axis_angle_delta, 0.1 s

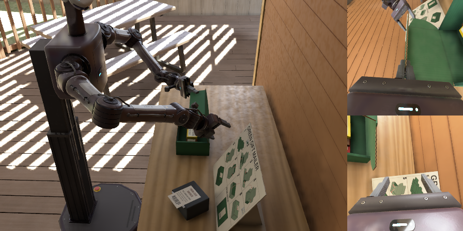R 676 -168 1030, 63 46 -62, 71 -1 71, 85. L 569 151 1035, 63 -77 8, 12 0 -99, 2. Base. Camera 578 -1402 1950, -7 82 -56, 100 7 -2

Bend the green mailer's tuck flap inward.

right position: 0.0 0.0 0.0
left position: 0.1 0.0 0.7; rotation: -0.01 1.00 -0.03 8.8; gripper: 0.0
base: 0.0 0.0 0.0
